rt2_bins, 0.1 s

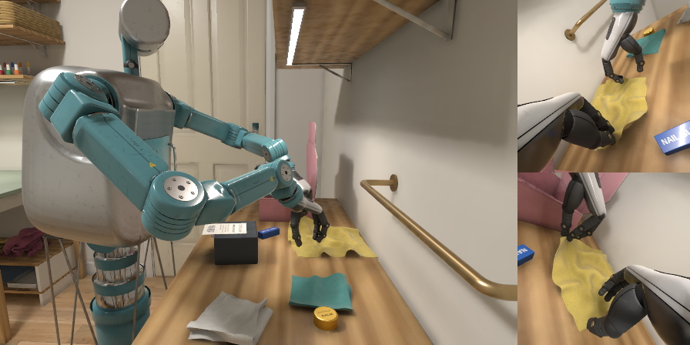R 565 -48 44, 5 3 -100, 85 53 6, 43, tips 15 18 124, 22 76 126, 4 75 125. L 551 114 62, 1 -1 -100, -82 57 -1, 0, tips 15 -37 126, 22 -49 125, 4 -50 126. Base. Camera 481 -845 378, -6 98 -19, 100 6 0

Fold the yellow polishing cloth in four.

0 128 128 128 128 128 128 143 128 128 128 128 128 128 128 128 128 128 128 128 128 128 128 255 128 128 128 128 128 128 128 128 128 128 128 128
